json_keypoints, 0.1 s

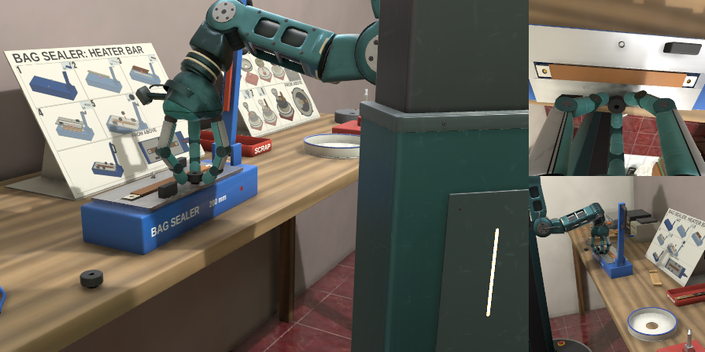R 225 281 84, 1 0 -100, 43 -90 0, 27, tips 0 -23 152, 19 11 152, -19 11 152. Base. Camera -702 353 326, 95 -19 -26, -20 -98 0
{"arm": {"points": [224.1, 281.1, 203.7, 215.1, 302.8, 83.6, 235.3, 259.9, 83.7], "thumb": [0.0, -22.8, 151.9], "index": [18.6, 10.8, 152.1], "middle": [-18.8, 10.8, 152.4]}, "base": [0.0, 0.0, 0.000]}

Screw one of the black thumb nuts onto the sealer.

{"arm": {"points": [225.3, 281.5, 203.3, 208.5, 297.2, 83.3, 242.9, 266.9, 83.3], "thumb": [0.0, -21.5, 152.4], "index": [18.7, 10.8, 153.1], "middle": [-16.6, 10.2, 152.8]}}
